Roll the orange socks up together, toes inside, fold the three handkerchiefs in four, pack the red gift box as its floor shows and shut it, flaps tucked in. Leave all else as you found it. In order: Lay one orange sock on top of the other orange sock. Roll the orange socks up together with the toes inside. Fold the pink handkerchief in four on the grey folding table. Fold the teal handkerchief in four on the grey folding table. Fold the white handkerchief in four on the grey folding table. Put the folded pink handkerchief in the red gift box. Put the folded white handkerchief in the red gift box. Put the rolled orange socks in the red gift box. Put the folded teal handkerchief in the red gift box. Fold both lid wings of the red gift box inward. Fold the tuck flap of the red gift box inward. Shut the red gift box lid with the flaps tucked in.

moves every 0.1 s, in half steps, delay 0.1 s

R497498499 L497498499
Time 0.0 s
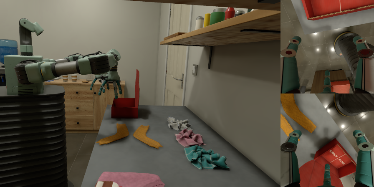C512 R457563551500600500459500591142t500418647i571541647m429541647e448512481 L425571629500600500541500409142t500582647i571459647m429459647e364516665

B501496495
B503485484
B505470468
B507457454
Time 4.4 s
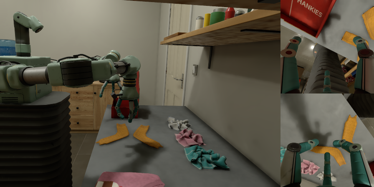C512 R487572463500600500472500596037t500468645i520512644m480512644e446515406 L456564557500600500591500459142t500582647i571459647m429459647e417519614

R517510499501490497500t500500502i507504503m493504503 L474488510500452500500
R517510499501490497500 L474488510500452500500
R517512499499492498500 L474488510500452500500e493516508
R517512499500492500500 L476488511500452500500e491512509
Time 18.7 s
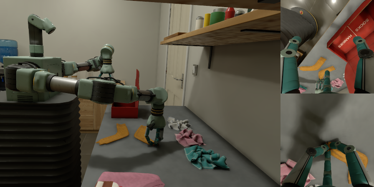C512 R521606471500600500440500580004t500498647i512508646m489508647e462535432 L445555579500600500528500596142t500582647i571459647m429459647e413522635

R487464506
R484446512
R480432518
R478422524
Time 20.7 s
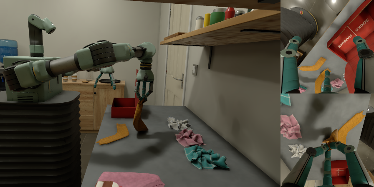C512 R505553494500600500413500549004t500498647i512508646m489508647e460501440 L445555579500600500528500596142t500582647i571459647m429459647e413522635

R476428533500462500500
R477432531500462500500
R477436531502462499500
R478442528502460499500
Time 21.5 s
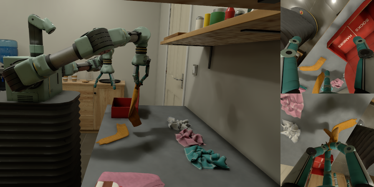C512 R499534504500600500400500509004t500498647i512509646m489508647e455488450 L445555579500600500528500596142t500582647i571459647m429459647e413522635

R473474528501462502500
R473478528501462502500
R473480528502462499500
R472484529502462499500
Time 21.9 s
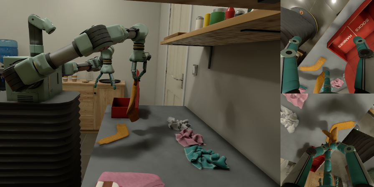C512 R496530509499600500401499488004t500498647i511509646m489508647e453484454 L445555579500600500528500596142t500582647i571459647m429459647e413522635

R471486527500462500500
R471486527500462500500
R471486527500460500500
R470488525500460500500
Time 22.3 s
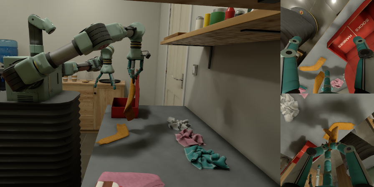C512 R492528514500600500405500468004t500498647i511509646m489508647e452483456 L445555579500600500528500596142t500582647i571459647m429459647e413522635

R470488525500460500500
R469490523500462500500
R468490526502462499500
R467492524502462499500
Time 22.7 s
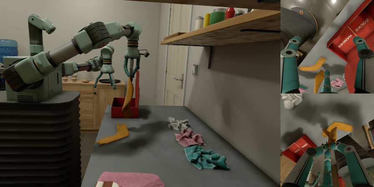C512 R487527518500600499414499449004t500498647i511509645m489508647e451481459 L445555579500600500528500596142t500582647i571459647m429459647e413522635

R467492524500462500500m528483479
R467492524500462500500
R468494522500464500500
R472494520501466502500
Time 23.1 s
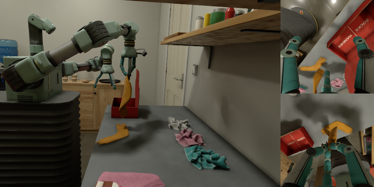C512 R483526522500600500426500433004t500498647i511509645m489508647e450480461 L445555579500600500528500596142t500582647i571459647m429459647e413522635

R474496515501472502500
R478498510501478502500
R485498505
R492498502
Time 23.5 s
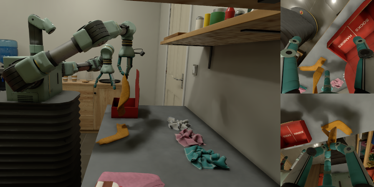C512 R479526525499600500437499422004t500498647i511509645m489508647e449479462 L445555579500600500528500596142t500582647i571459647m429459647e413522635

hold
hold
hold
hold
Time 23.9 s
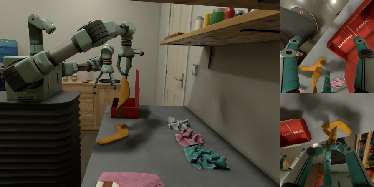C512 R479526526499600500438499421004t500498647i511509645m489508647e449479463 L445555579500600500528500596142t500582647i571459647m429459647e413522635

hold
hold
hold
hold
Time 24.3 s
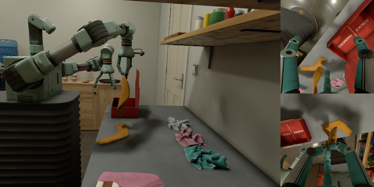C512 R479526526499600500438499421004t500498647i511509645m489508647e449479463 L445555579500600500528500596142t500582647i571459647m429459647e413522635

R497498495
hold
hold
hold
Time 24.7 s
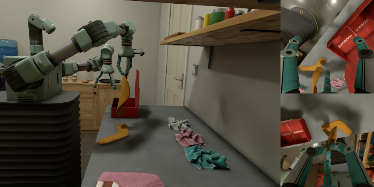C512 R479526525499600500438499421004t500498647i511509645m489508647e449479462 L445555579500600500528500596142t500582647i571459647m429459647e413522635

hold
hold
hold
hold
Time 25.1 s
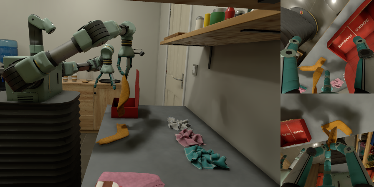C512 R479526525499600500438499421004t500498647i511509645m489508647e449479462 L445555579500600500528500596142t500582647i571459647m429459647e413522635

hold
hold
hold
hold
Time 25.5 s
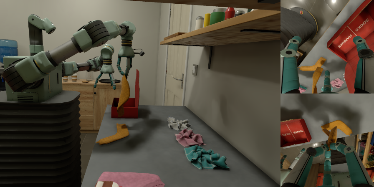C512 R479526525499600500438499421004t500498647i511509645m489508647e449479462 L445555579500600500528500596142t500582647i571459647m429459647e413522635

hold
R497498499499494498500 L497498499
R496500502499490498500
R496502506499482498500 L496498502
R495502509502476499500 L495500503500498500500
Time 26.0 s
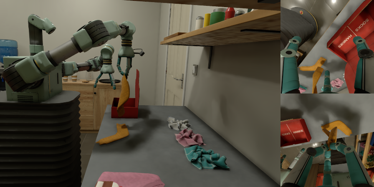C512 R479526526500600500440499420004t500498647i511509645m489508647e449479463 L445555579500600500528500596142t500582647i571459647m429459647e413522635

R494504511502470499500 L493500503
R495504513502466499500 L494502505
R494506516500464500500 L494500505500498500500
R494506516500462500500 L494500505
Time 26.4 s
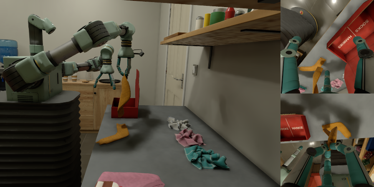C512 R479527528500600500452500412004t500498647i510509645m489508647e449479464 L444555580500600500528500596142t500582647i571459647m429459647e412522636

R494506516500462500500 L492500506
R493506514500462500500 L492502506500498500500
R495506513500462500500 L492502506
R493506514500462500500 L494502505
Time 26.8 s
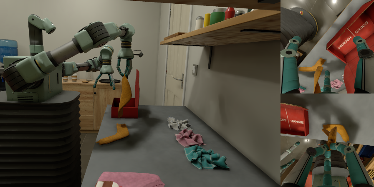C512 R478528530500600500468500405004t500498647i510509645m489508647e449480467 L444556581500600500527500596142t500582647i571459647m429459647e410523637

R494506516500462500500 L494500505502498499500
R494506516502462499500 L494500505
R496506515502462499500 L494500505
R495506513502462499500 L494500505500498500500
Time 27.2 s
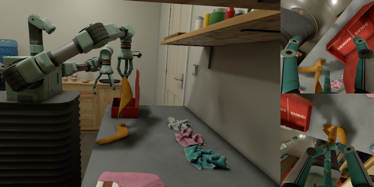C512 R478529533500600500488500401004t500498647i510509645m489508647e449481469 L443556582500600500526500597142t500582647i571459647m429459647e409523638

R495506513500464500500 L494502505
R493506514500464500500 L494502507500498500500
R494506516500464500500 L493502508500498500500
R494504516500462500500 L492500506
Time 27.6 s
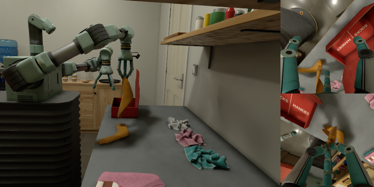C512 R477531536500600500510500401004t500498647i510509645m489508647e448481472 L442557584500600500525500597142t500582647i571459647m429459647e407524639

R493506514500462500500 L492500506500498500500
R493506514500462500500 L494500505500496500500
R495506513500462500500 L494502505
R496506515502462499500 L494502505
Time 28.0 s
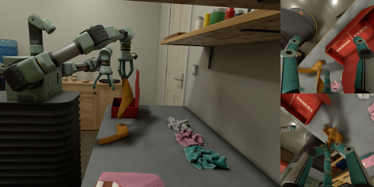C512 R477532539500600500530500405004t500498647i510509645m489508647e448482474 L441558585500600500524500597142t500582647i571459647m429459647e406524639

R496506515502462499500 L494502505
R494506516502462499500 L494500505500498500500
R494506516500462500500 L494500505
R493506514499462498500 L492500506
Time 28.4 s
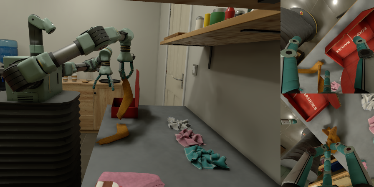C512 R477533541500600500549500413004t500498647i510510645m489508647e448483477 L441558586500600500523500597142t500582647i571459647m429459647e404524640

R493506514499462498500 L492502506500498500500
R493506514500462500500 L492502506
R493506514500462500500 L494502505500498500500
R495506513500462500500 L494500505
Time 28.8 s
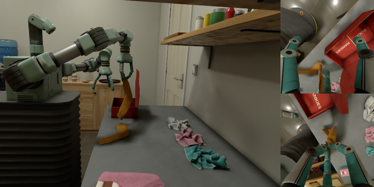C512 R476534544501600500566499425003t500498647i510510645m489508647e447484480 L440559588500600500522500598142t500582647i571459647m429459647e402525641

R496506515500462500500 L494500505500498500500
R496506515500462500500 L494500505
R494506516500462500500 L492502506502498499500
R493504514502464499500 L492502506
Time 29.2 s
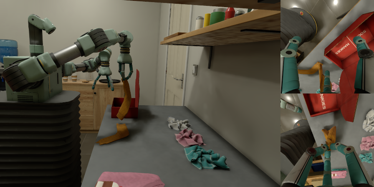C512 R476536547500600500580500440003t500498647i510510645m489508647e446485483 L439559589500600500521500598142t500582647i571459647m429459647e401525642

R493504514502466499500 L494502505500498500500
R494504511500468500500 L495500504500498500500
R495504509499472498500 L495500504
R496502506499478498500
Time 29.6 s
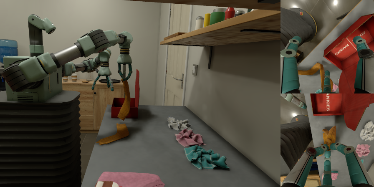C512 R475537550500600500590500456003t500498647i510510645m489508647e446486485 L438560590500600500520500598142t500582647i571459647m429459647e399525642

hold
hold
hold
hold
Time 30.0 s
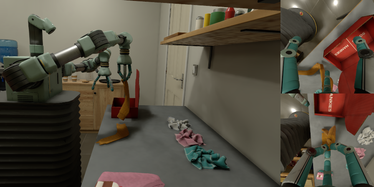C512 R475537551501600500593499464003t500498647i510510645m489508647e445486487 L438560591500600500520500598142t500582647i571459647m429459647e399525643

hold
hold
hold
hold
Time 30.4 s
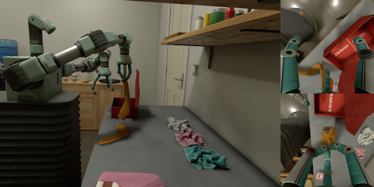C512 R475537551501600500593499464003t500498647i510510645m489508647e445486487 L438560591500600500520500598142t500582647i571459647m429459647e399525643

hold
hold
hold
R497504495501498502500
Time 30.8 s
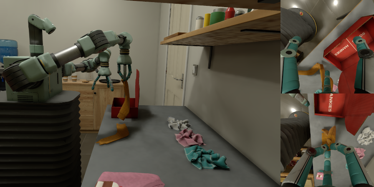C512 R475537551501600500593499464003t500498647i510510645m489508647e445486487 L438560591500600500520500598142t500582647i571459647m429459647e398525643

R501510493501494502500
R504520489501490502500
R506526484501488502500
R506528475500488500500
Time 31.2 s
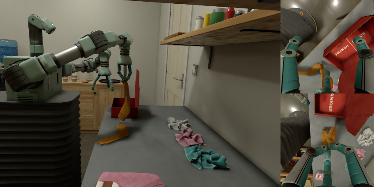C512 R476539550500600500594500467003t500498647i510510645m489508647e446487486 L438560591500600500520500598142t500582647i571459647m429459647e399525643

R506528466500490500500
R505522460500494500500e526518461
R503516454
R503512450500502500500
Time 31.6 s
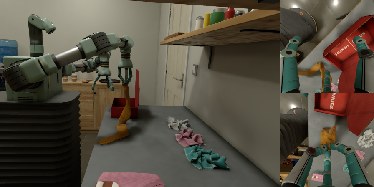C512 R477543546500600500596500472003t500498647i510510645m489508647e449489481 L438560591500600500520500598142t500582647i571459647m429459647e399525643

R502508448
R502506448500504500500
R502506448
R502508448500504500500
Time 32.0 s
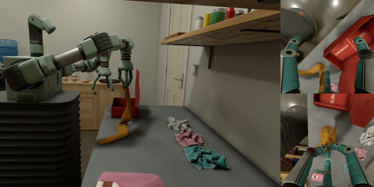C512 R478545540500600500596500471003t500498647i510510645m489507647e453489473 L438560591500600500520500598142t500582647i571459647m429459647e398525643

R500510449500506500500
R500514449500510500500
R499516450500514500500
R498520453500518500500
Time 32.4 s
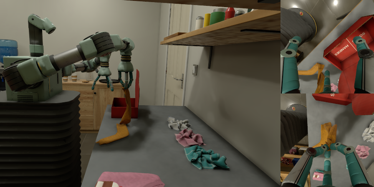C512 R478547532500600500595500468003t500498647i510510645m489508647e455490465 L438560591500600500520500598142t500582647i571459647m429459647e398525643

R496522453500522500500
R493526457500526500500
R492526460500528500500
R491526462500530500500
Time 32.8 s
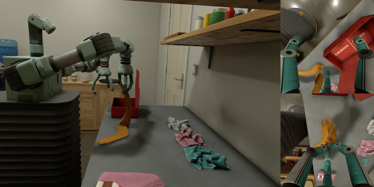C512 R478551525500600500591500458003t500498647i510510645m489508647e457492457 L438560591500600500520500598142t500582647i571459647m429459647e398525643

R494524468500528500500
R494518474500522500500
R495514480500518500500
hold
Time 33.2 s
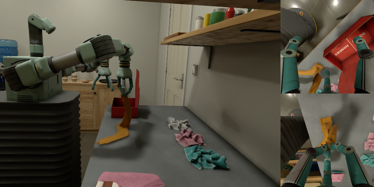C512 R478555520500600500584500445003t500498647i510510645m489508647e458494452 L438560591500600500520500598142t500582647i571459647m429459647e398525643

R496504491
hold
hold
hold
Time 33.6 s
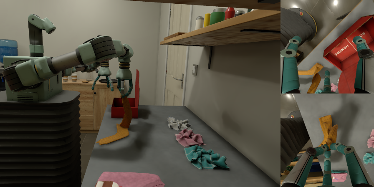C512 R477556518500600500581500441003t500498647i510510645m489508647e458495450 L438560591500600500520500598142t500582647i571459647m429459647e398525643

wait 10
R497498495500504500500
R497502488500510500500
R496504482500518500500
R495508476500524500500
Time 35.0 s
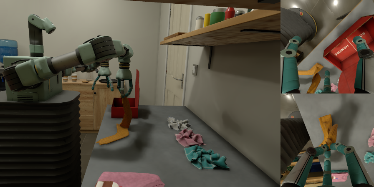C512 R477557518500600500579500439003t500498647i510510645m489508647e458495450 L438560591500600500520500598142t500582647i571459647m429459647e398525643

R494512472500528500500
R492514468500532500500
R491516467500534500500
R492516464500536500500
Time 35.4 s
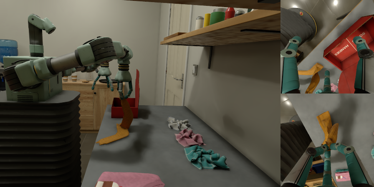C512 R477558514500600500571500429003t500498647i510510645m489508647e459496446 L438560591500600500520500598142t500582647i571459647m429459647e398525643

R490518465500536500500
R490520465500536500500
R490520465500536500500
R491520467500536500500
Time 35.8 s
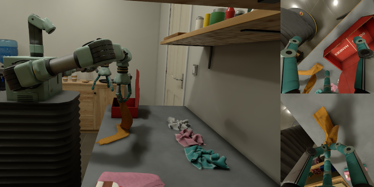C512 R475562508500600500554500416003t500498647i510510645m489508647e459499441 L438560591500600500520500598142t500582647i571459647m429459647e398525643

R489520468500536500500
R489522468500536500500
R488522466500536500500
R488522466500536500500
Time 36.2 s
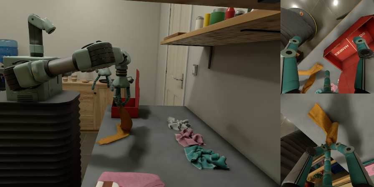C512 R474566504500600500537500407003t500498647i509510645m489508647e459501435 L438560591500600500520500598142t500582647i571459647m429459647e398525643

R488524466500538500500
R487524468500538500500
R487526468500536500500e502534471
R486526469500536500500
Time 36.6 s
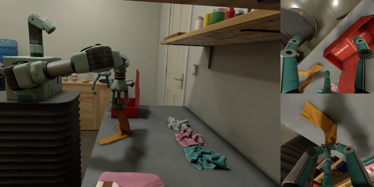C512 R473569499499600500520500402003t500498647i509510645m489508647e459505430 L438560591500600500520500598142t500582647i571459647m429459647e398525643

R486528469500536500500
R486528469500536500500
R484530470500536500500
R484530470500536500500
